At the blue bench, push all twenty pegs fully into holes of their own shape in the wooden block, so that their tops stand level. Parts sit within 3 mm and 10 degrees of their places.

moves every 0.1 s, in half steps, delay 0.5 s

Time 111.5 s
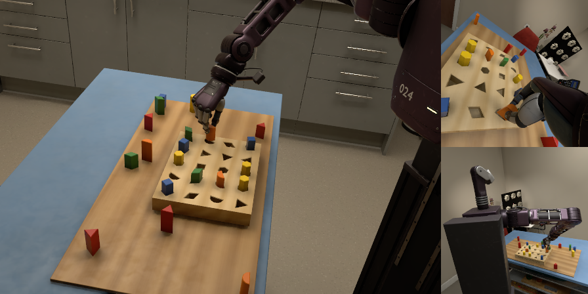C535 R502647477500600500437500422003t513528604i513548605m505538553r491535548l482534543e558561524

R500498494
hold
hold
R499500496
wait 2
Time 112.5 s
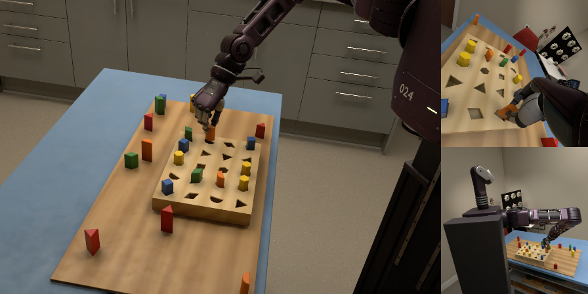C535 R502647477500600500437500422003t513528604i513548605m505538553r491535548l482534543e558561524

R499510498
R501512498
R501510498
R501510496
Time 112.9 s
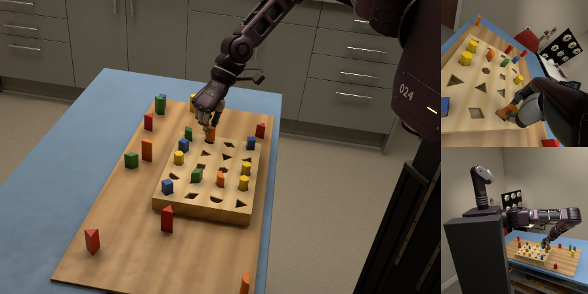C535 R502648476499600499439499421003t513528604i513548605m505538553r491535548l482534543e558562524

R501510496
R501510496
hold
hold
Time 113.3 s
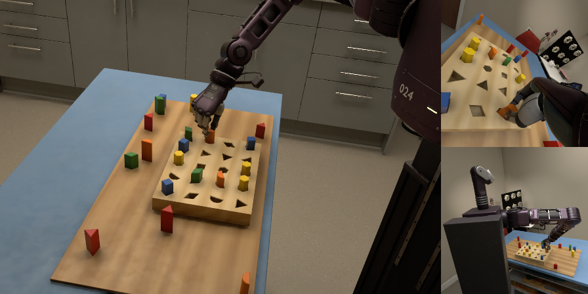C535 R502650477498600499440499420003t513528604i513548605m505538553r491535548l482534543e556562523

R501502498
hold
Rt500507498i501493498
R501500498t500501500i500499500
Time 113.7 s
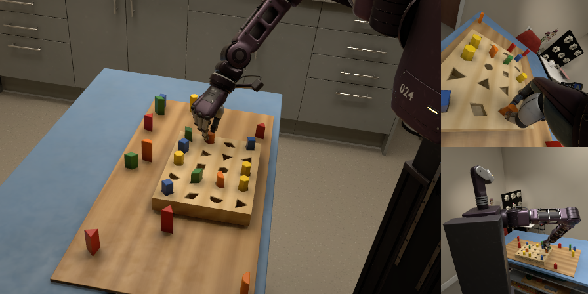C535 R502652476498600499440498420003t513527604i513548605m505538553r491535548l482534543e554562522

Rt500498500i500502500
R501496496t500496500i500503500
Rt500492500i499509500m500500501r500500501l500500501
R501498498t500489500i499513500m500501503r500499504l501498502
Rt500494500i499510500m500499504r500499503l500499504
Rm500498506r501498503
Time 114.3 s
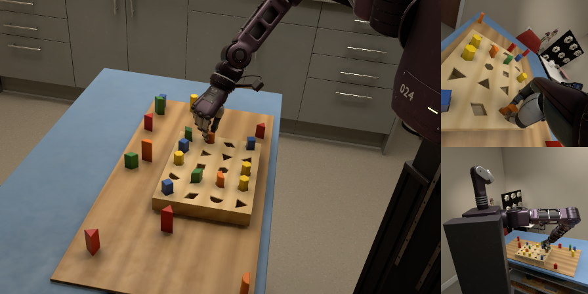C535 R502652476498600499440498420005t513526604i513549606m505538553r491535548l482534543e554562522

R499488498i500501500m500499506r500498503l500500502
R498472501l500500501
R489462512500504500500m500500502r500500502l500500501
R471462534500510500500m500500501l500500501
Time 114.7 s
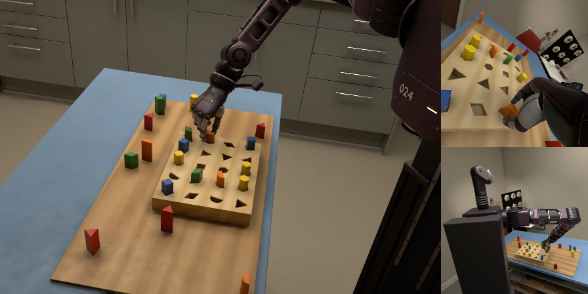C535 R502652477498600499440499420020t512517604i512560606m505538555r491535550l482533545e555562522

R452470556500514500500m500500501l501500501
R438484573499518498500r500501501l501500501
R431494582501520498500l500500501
R429500584502520499500r500501501l500500501
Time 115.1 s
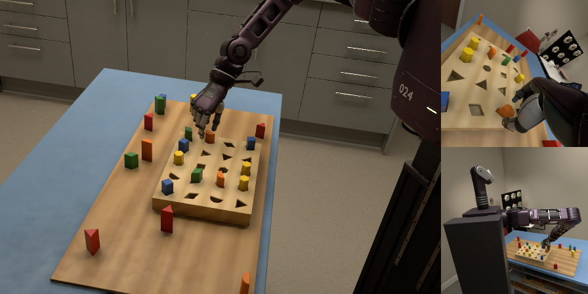C535 R501648477498600499440499420021t512516604i512563606m505537561r491533553l482533547e556562523

R429502584502520499500r500500501l500500501
R429504584502520499500
R431506582502520499500
R437508575502518499500e440532460
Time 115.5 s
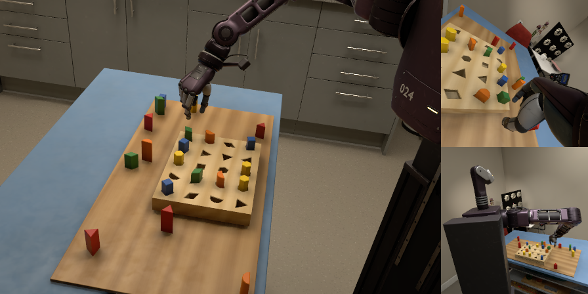C535 R491643490499600499432499427021t512516604i512563606m505537562r492533555l482533549e558561524

R449512559502514499500e450548461
R472518538e467548466
R485518521
hold
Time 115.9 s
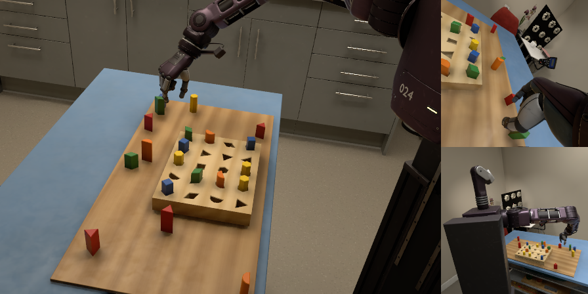C535 R476644508500600499422500437021t512516604i512563606m505537562r492534556l482533550e548562519

hold
hold
hold
hold
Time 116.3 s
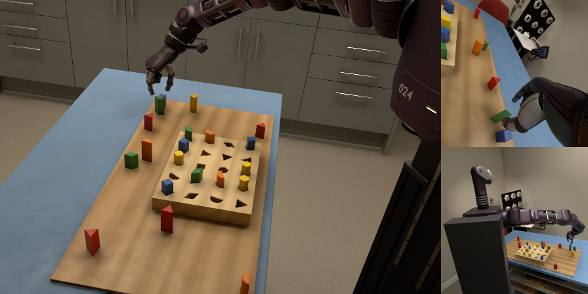C535 R467647520501600499417500444021t512516604i512563606m505537562r492534556l482533550e538569512

hold
hold
R504498499
hold
hold
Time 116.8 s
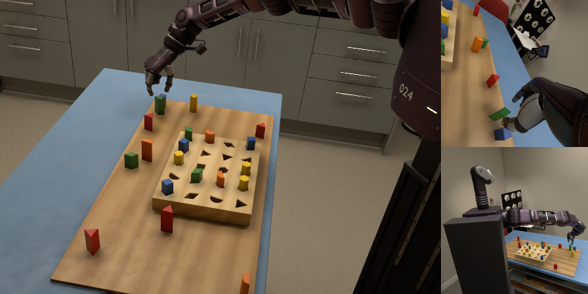C535 R466648520501600500417500444021t512516604i512563606m505537562r492534556l482533550e536572510

hold
R501520496501500502500t500505500i500493499
R503542495
R505540494i500494500
R503520497t500504500i500496500
Ri500496500
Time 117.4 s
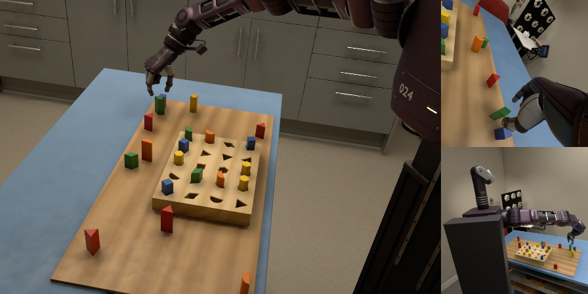C535 R466648520501600500417500444021t512516604i512563606m505537562r492534556l482533550e536572510

R503500497t500504500i501495500
Rt500504500i501496500
Rt500504500i501495500
Rt500501500i500498500
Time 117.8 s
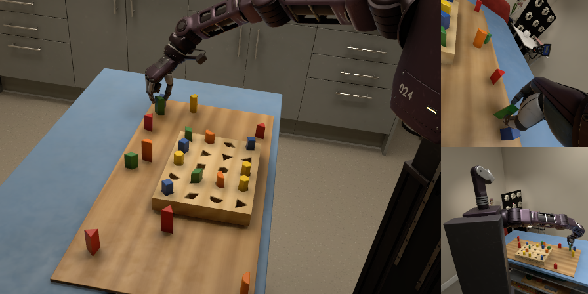C535 R466654520500600500417500444013t513521604i512556605m505537562r492534556l482533550e535578507

R501494498t500505499i500494498m500500499r500500499
R503480497t501510497i501490496m500500497r500500497l500500498
R503460495500498500500t501512496i502489496l501500498
R506438484500490500500t501513496i502488496m500500497r500500497e526462532
